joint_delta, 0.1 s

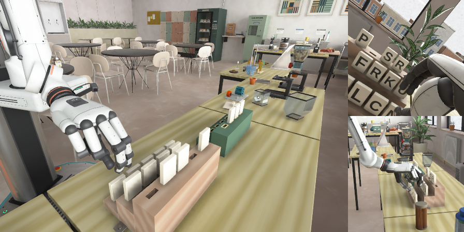R joints 35 29 129 -4 -49 20, 611 -292 120, 41 -16 -90, 83 -34 44, 40, tips 22 36 176, 34 98 178, 9 97 178, -14 57 93, -30 56 84. Torso joints 533. Base. Camera 838 -607 418, -22 88 -43, 97 26 2

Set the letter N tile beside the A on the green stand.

R508535479505483498500t500499501i500500500m500500500r500500500l500500500 B500500500
